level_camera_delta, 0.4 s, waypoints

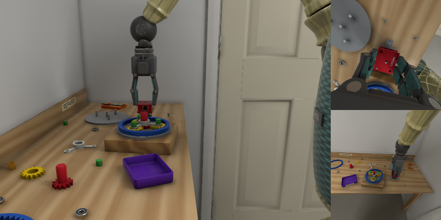R -70 208 951, 0 100 0, 100 0 -3, 52. Camera 295, 0 25 97, 100 0 0

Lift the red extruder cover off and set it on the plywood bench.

R500488501500500500490
